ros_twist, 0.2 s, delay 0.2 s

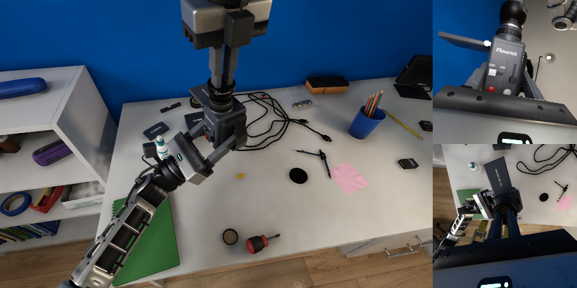R 434 11 358, 6 4 -100, 50 -87 0, 12. L 431 8 235, 50 -73 47, -82 -57 -1, 68. Base. Head 3 50. Camera 117 4 558, 64 3 -77, 5 -100 0

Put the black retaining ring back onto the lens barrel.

right_twist: {linear: {x: 0.002, y: 0.000, z: -0.004}, angular: {x: 0.02, y: 0.03, z: 0.00}}
right_gripper: {position: 0.017}
left_twist: {linear: {x: 0.000, y: 0.000, z: 0.000}, angular: {x: 0.00, y: 0.00, z: 0.00}}
left_gripper: {position: 0.057}
cmd_vel: {linear: {x: 0.000, y: 0.000}, angular: {z: 0.00}}
head: {pan: 0.00, tilt: 0.00}
